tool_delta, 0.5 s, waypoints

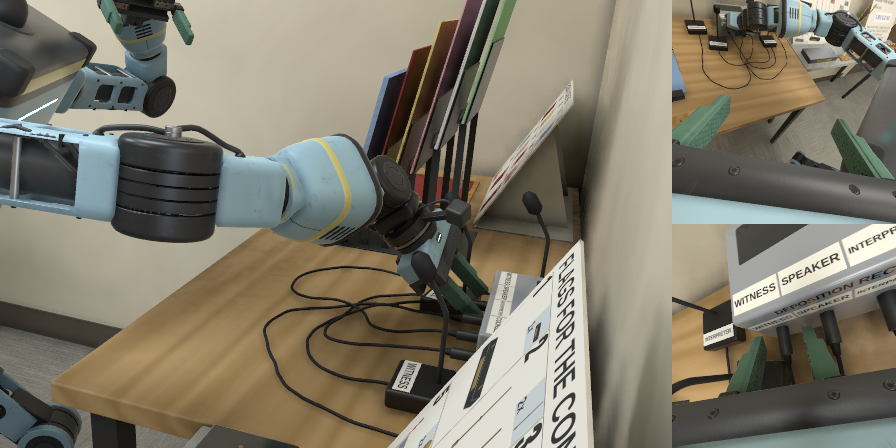R 211 386 834, 71 71 1, -30 31 -90, 40. L -293 80 1144, 46 50 -73, -79 -14 -59, 110. Camera 434, 2 33 94, 100 -6 0

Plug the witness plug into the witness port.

R501483409489497492500 L500500500
